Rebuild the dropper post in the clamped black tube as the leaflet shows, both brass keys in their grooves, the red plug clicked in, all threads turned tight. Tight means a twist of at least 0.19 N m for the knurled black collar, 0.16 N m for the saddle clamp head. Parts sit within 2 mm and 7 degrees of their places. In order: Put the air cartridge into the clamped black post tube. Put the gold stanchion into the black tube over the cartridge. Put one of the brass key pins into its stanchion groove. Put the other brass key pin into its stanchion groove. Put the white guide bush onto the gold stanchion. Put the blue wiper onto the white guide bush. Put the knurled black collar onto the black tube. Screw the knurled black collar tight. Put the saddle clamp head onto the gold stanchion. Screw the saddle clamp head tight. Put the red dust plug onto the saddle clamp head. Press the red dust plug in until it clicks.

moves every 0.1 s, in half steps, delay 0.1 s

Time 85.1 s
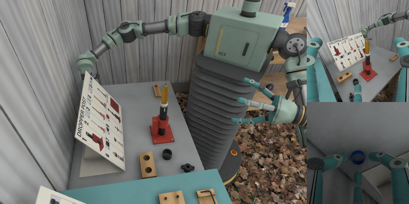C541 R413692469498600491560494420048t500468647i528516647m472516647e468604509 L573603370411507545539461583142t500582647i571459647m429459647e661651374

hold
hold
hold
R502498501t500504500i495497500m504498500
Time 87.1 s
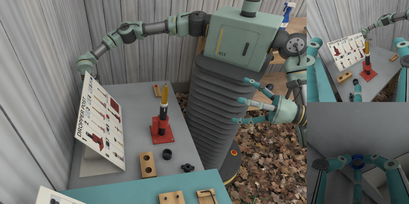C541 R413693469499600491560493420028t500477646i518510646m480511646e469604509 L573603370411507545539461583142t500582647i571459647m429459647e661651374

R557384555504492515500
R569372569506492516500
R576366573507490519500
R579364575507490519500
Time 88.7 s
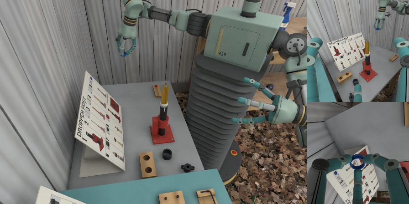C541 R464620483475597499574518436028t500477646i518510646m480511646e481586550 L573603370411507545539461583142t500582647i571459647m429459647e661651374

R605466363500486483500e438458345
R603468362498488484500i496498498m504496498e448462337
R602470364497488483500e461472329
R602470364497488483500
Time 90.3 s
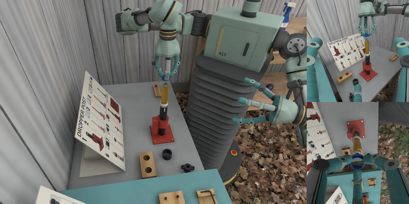C541 R515609414503600492588493452026t500478646i518510646m481510646e473578469 L574603370411507545539461583142t500582647i571459647m429459647e661651374

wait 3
R499500504
hold
hold
Ri497497499m505498498
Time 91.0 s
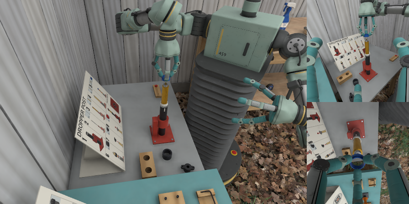C541 R515609414503600492588493452026t500478646i518510646m481510646e473578469 L574603370411507545539461583142t500582647i571459647m429459647e661651374

hold
hold
R502510501503500502500
R503522499509500504500
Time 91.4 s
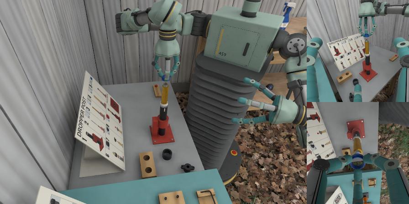C541 R515609414503600492588493452027t500478646i518510646m481511646e473578469 L574603370411507545539461583142t500582647i571459647m429459647e661651374

R504536498514500505500
R503538495514500505500
R502534497509500504500
R503526499
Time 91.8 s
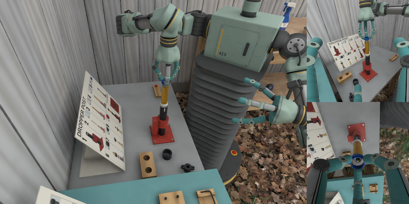C541 R515615414501600499588499452027t500478646i518510646m481511646e474579467 L574603370411507545539461583142t500582647i571459647m429459647e661651374

R501522503
R502518504
R501512503
hold
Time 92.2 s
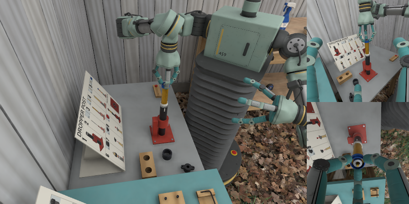C541 R515619414500600500588500452027t500478646i518510646m481511646e474581466 L574603370411507545539461583142t500582647i571459647m429459647e661651374

Rt500504498i496499498m504497498
hold
hold
R501512503
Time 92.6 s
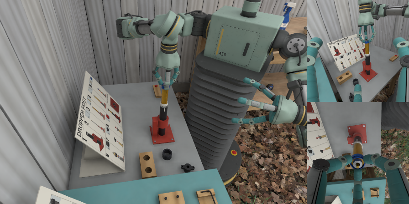C541 R515619414500600500588500452026t500479646i518511646m481511646e474582466 L574603370411507545539461583142t500582647i571459647m429459647e661651374

R501528503
R501552503
R501568503
R501580503
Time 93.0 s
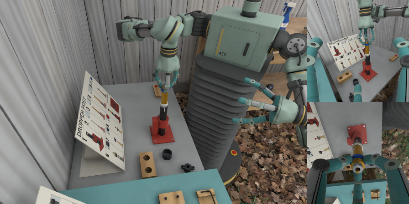C541 R515623414500600500588500452026t500479646i518511646m481511646e474584466 L574603370411507545539461583142t500582647i571459647m429459647e661651374

R501582503
R502572501
R502556501
R502532501
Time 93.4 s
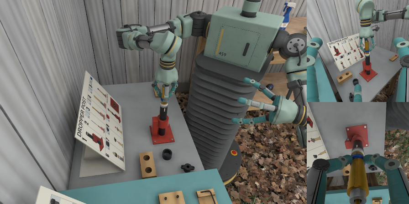C541 R515637414500600500588500452026t500479646i518511646m481511646e473593467 L574603370411507545539461583142t500582647i571459647m429459647e661651374

R501514503
hold
hold
hold
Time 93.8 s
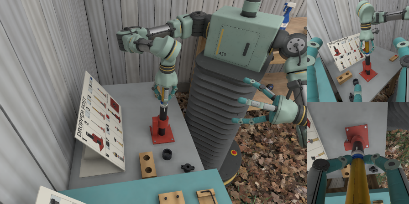C541 R515640414500600500588500452026t500479646i518511646m481511646e473596468 L574603370411507545539461583142t500582647i571459647m429459647e661651374

Rt500502499i497498499m504498499 Lt500496500i496502500m504502500
Rt500501500i499499500m501499500 Lt500488500i489506500m511506500
Rt500499500i501500500m499500500 Lt500488500i490506500m510506500
Rt500498500i502501500m498501500 Lt500490500i491506500m509506500
Rt500497500i503502500m497502500 Lt500494500i491506500m509506500
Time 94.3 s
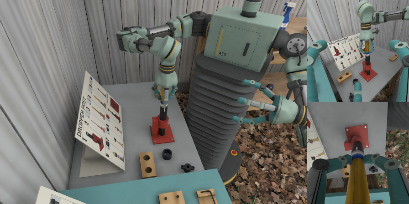C541 R515640414500600500588500452027t500478646i518511646m481511646e473596468 L574603370411507545539461583130t500574647i563463647m437463647e661651374

Rt500496500i504503500m496502500 Lt500495500i490505500m510505500
Rt500492500i508505500m493504500 Lt500495500i490505500m510505500
Rt500493500m494504500 Lt500494500i490505500m510505500
Lt500492500i490506500m510506500
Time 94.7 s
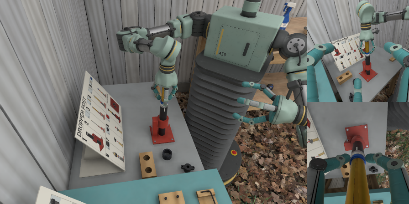C541 R515640414500600500588500452038t500473646i523514646m476513646e473596468 L574603370411507545539461583104t500564647i551471647m449471647e661651374

Rt500497500 Lt500492500i490506500m510506500
Lt500491500i490506500m510506500
Lt500492500i496503500m504503500
Rm499500500 Lt500492500i496503500m504503500
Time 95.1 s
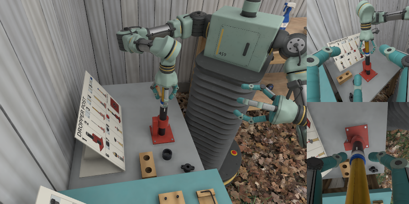C541 R515640414500600500588500452049t500467646i528516646m472516646e473596468 L574603370411507545539461583080t500554647i539477647m461477647e661651374

Lt500489500i497502500m503502500
Lt500498499i495503499m505503499
Lt500490498i484509496m516509496
Lt500498500i499501500m501501500
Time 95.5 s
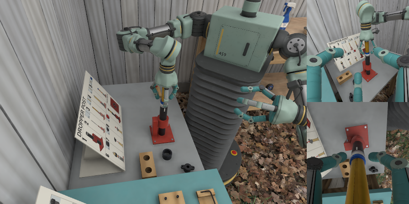C541 R515640414500600500588500452049t500467646i528516646m471516646e473596468 L574603370411507545539461583065t500543647i534480647m466480647e661651374

Lt500489499i492505498m508505498
R502496501i501500500 L501494503t500500501i507496502m493496502
R502480501 L501486503
R501458503 L501476503
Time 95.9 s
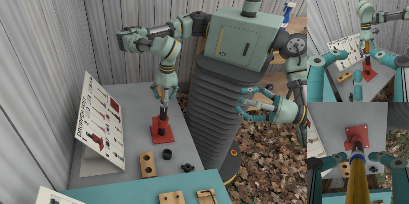C541 R515640414500600500588500452050t500467646i528516646m471516646e473596468 L574603370411507545539461583049t500536646i527485645m473485645e661651374

R501422503 L501476503t500501500i503498500m497498500
R501392503
R502368501
R502356501
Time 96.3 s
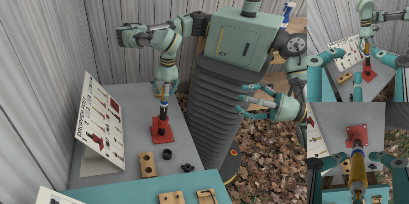C541 R515633414500600500588500452050t500467646i529516646m471516646e473590467 L574601370411507545539461583061t500539647i533481647m467481647e660649373

R503354502
R502360504
R502384504
R501412503
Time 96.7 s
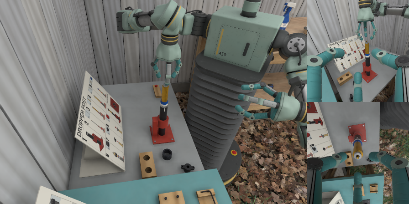C541 R515608414500600500588500452050t500467646i529516646m471516646e475573466 L574600370411507545539461583061t500539647i534481647m466481647e660649373

R501446503
hold
hold
hold
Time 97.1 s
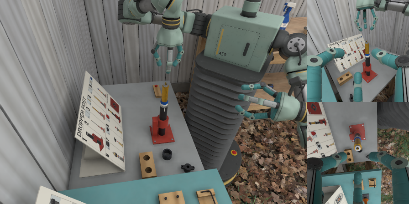C541 R515597414500600500588500452050t500467646i529516646m471516646e477565466 L574600370411507545539461583061t500539647i534481647m466481647e660649373

hold
hold
hold
L502496504
L502494504
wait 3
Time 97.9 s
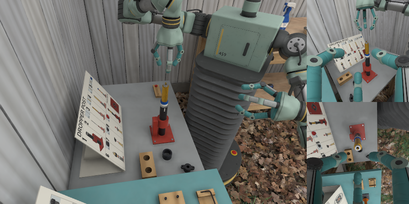C541 R515597414500600500588500452050t500467646i529516646m471516646e477564466 L574600370411507545539461583061t500539647i534481647m466481647e660649373

hold
L501498503 B501502497
B504507486
B508515470
B513522453
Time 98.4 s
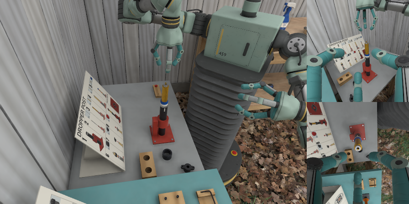C541 R515597414500600500587500451050t500467646i529516646m471516646e477564467 L573600370412507547540461583061t500539647i534481647m466481647e659649371

B517528440
B520533431
B522536425
B522536423
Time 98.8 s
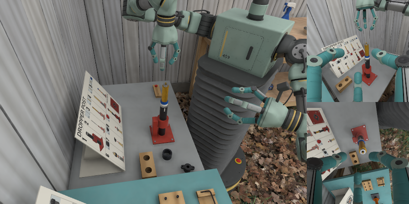C541 R511597418500600500579500438050t500467646i529516646m471516646e482564476 L561600365420507560553461575061t500539647i534481647m466481647e647649353

B521534426
B519531433
B516527443
B512521457
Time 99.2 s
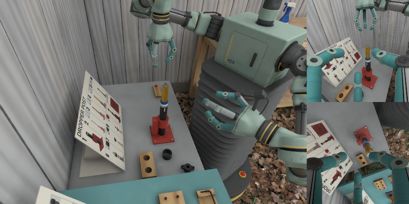C541 R507597424500600500564500423050t500467646i529516646m471516646e490564487 L545600361434507575567461563061t500539647i534481647m466481647e627649333

B507513473
hold
hold
hold
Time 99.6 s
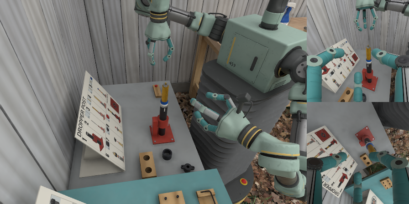C541 R505597426500600500557500418050t500467646i529516646m471516646e494564491 L538600361441507580572460557061t500539647i534481647m466481647e617649326

hold
hold
R501498513499500504500
R501498534497500508500
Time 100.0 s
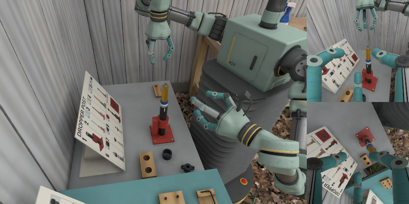C541 R505597427500600500558500418050t500467646i529516646m471516646e494564491 L538600362441507580572461557061t500539647i534481647m466481647e617649326

R502496569495500514500
R500498597494500520500
R500498625495500525500
R497498643494500530500
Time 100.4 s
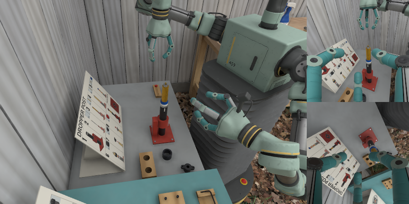C541 R505597433495600499558501418050t500467646i529516646m471516646e495565500 L538600361441507580572461557061t500539647i534481647m466481647e617649326

R497498643494500530500
R498498631494500527500
R500498604494500523500
R502498576496500517500 L502498501
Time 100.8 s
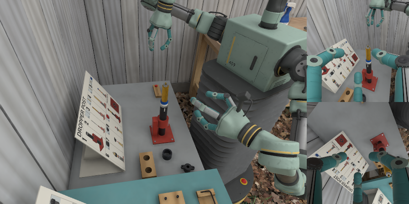C541 R504597454480598495557507418050t500467646i529516646m471516646e502566523 L538600362441507580572461557061t500539647i534481647m466481647e617649326

R502498543
hold
hold
R502498501
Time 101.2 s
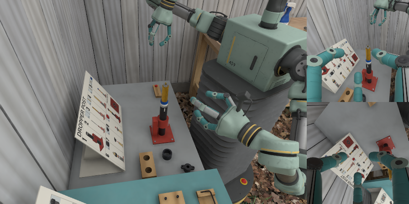C541 R504597466471595492556510418050t500467646i529516646m471516646e507568534 L538600362441507580572461557061t500539647i534481647m466481647e617649326

hold
hold
L503496502
L500496507499502497500
L495494514500504493500
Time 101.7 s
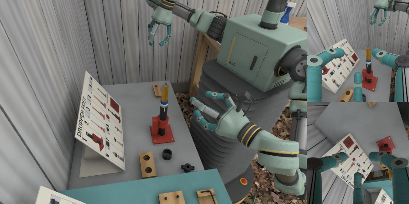C541 R504597466471595492556511418050t500467646i529516646m471516646e507568534 L538600362441507580572461557061t500539647i534481647m466481647e617649326

L489492527500506486500
L485490540500508478500
L480488554500510471500
L477488566499512463500
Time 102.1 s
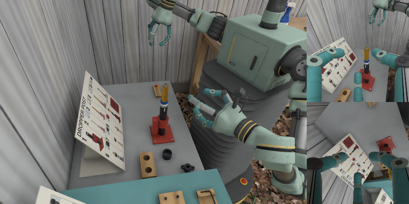C541 R504597466471595493556511418050t500467646i529516646m471516646e507568534 L537599365443511582571456555061t500539647i534481647m466481647e614647325

L476490575497512454500e433442481
L476492582491508448500e428430478
L478494586488504443500e425418478
L481498586484498438500e421406481
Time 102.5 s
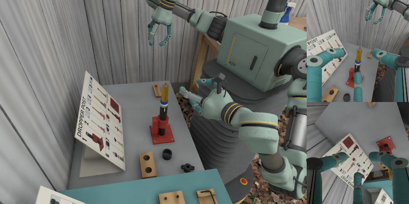C541 R504597466471595493556511418050t500467646i529516646m471516646e507568534 L533598377453524585563441551062t500539647i534481647m466481647e604639322

L484504584479492435500e423398482
L486512575473484433500e426388484
L490518565467476434500e431382487
L490522551465466438500e438372492
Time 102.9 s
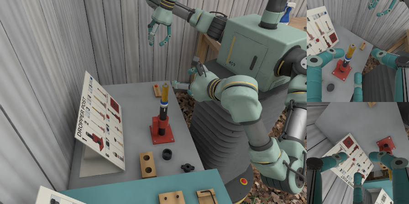C541 R504597466471595493556511418050t500467646i529516646m471516646e507568534 L530600390463547580539430560062t500539647i534481647m466481647e592624319

L491526538463458441500e443370498
L493528522461448447500e454368500
L493526503459442453500e464366503
L493524488459436460500e472370505
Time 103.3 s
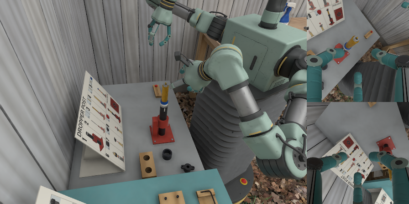C541 R503597466471595493556511418050t500467646i529516646m471516646e507568534 L528605397470573561501436577062t500539647i534481647m466481647e582604318

L494520474461434469500e479372513
L493516464462434477500e485386514
L495510458465436484500e494396513
L495504453470440491500e500404514
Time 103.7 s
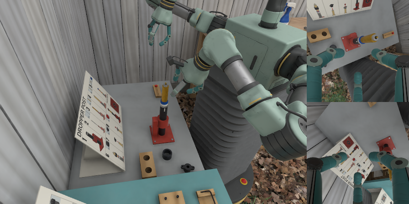C541 R503597466471595492556511418050t500467646i529516646m471516646e507568534 L526610393470590532462458582062t500539647i534481647m466481647e579584320

L496500452472446495500e502416516
L499496456477452499500e505428513
L499494463483462500500e503446514
L500494471487472501500e504462508
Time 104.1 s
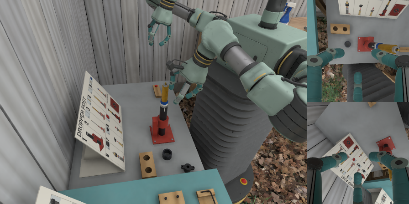C541 R503597466471595492556511418050t500467646i529516646m471516646e507568534 L525611386468594509438471573062t500539647i534481647m466481647e579569322

L501496481492482502500e503474507
L502496489
hold
hold
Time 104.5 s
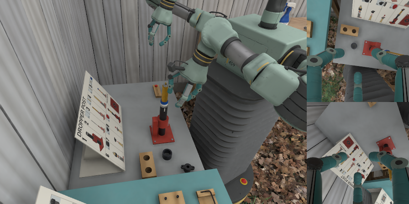C541 R503597466471595492556511418050t500467646i529516646m471516646e507568534 L525610381467594497427476564062t500539647i534481647m466481647e579564323

L504500501
L504516501
L503540499
L503574499
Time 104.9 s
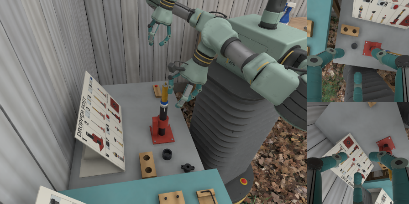C541 R503597466471595492556511418050t500467646i529516646m471516646e507568534 L525611381467594497427476564062t500539647i534481647m466481647e579564323

L501604498501500498500
L503624499
L503634499499500497500
L504636501499500497500
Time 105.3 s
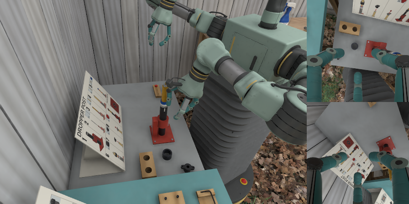C541 R503597466471595492556511418050t500467646i529516646m471516646e507568534 L524627381468595497427477564062t500539647i534481647m466481647e578573322

L504638501
L504638501501500498500
L503640499501500498500
L504638498501500498500
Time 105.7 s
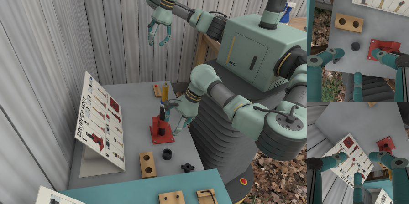C541 R503597466471595492556511418050t500467646i529516646m471516646e507568534 L525650381469595497426478564062t500539647i534481647m466481647e576587321

L504632498499500497500
L506610499
L504584501
L503550499500500500500
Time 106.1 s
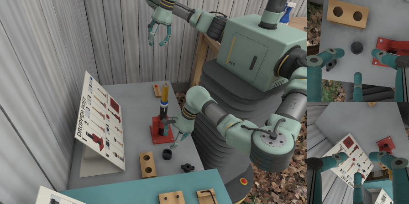C541 R503597466471595492556511418050t500467646i529516646m471516646e507568534 L525670381471596497426479564062t500539647i534481647m466481647e576602323

L503524499
hold
hold
hold
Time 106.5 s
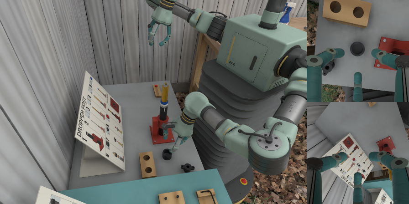C541 R503597466471595492556511418050t500467646i529516646m471516646e507568534 L525675381471596497426480564062t500539647i534481647m466481647e577606323

L498506499501500491500
L492514497502500482500
L481530497504502469500
L473542496506502458500
L473556496506502458500
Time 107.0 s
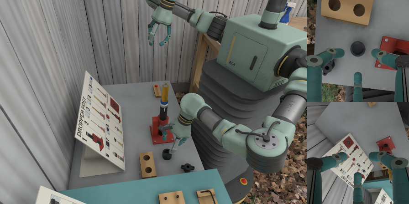C541 R504597466471595492556511418050t500467646i529516646m471516646e507568534 L524677381478598498425485564062t500539647i534481647m466481647e575607325

L479564498505500465500
L489560498
L498550499
L501530498
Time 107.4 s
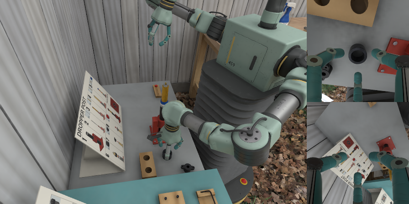C541 R503597466471595492556511418050t500467646i529516646m471516646e507568534 L520686381498600500423498564062t500539647i534481647m466481647e569610332

L503514499500500500500
hold
hold
hold
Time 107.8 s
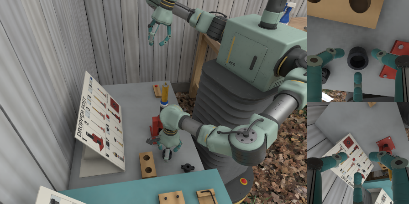C541 R504597466471595492556511418050t500467646i529516646m471516646e507568534 L520691380500600500423500564062t500539647i534481647m466481647e569613333

Lt500495500i496502500m504502500
L503498499
Lt500495500i496502500m504502500
Lt500495500i496502500m504502500
Lt500495500i496502500m504502500
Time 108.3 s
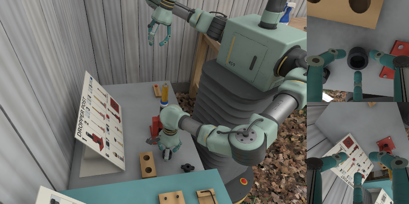C541 R503597466471595492556511418050t500467646i529516646m471516646e507568534 L520691381500600500423500564053t500534647i530483647m470483647e569613333

Lt500495500i496502500m504502500
Lt500495500i496502500m504502500
Lt500495500i496502500m504502500
Lt500499500i496503500m504503500
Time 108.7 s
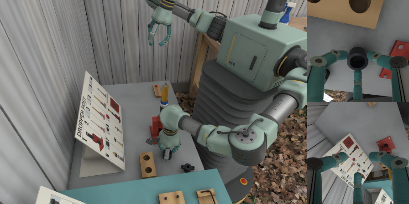C541 R503597466471595492556511418050t500467646i529516646m471516646e507568534 L520691381500600500423500564042t500528647i526485647m474485647e569613333

Lt500497498i496503498m504503498
Lt500491497i490506496m510506496
Lt500486495i484509493m516509493
L503490499t500486495i484509493m516509493
L503474499
L502454501499492502500
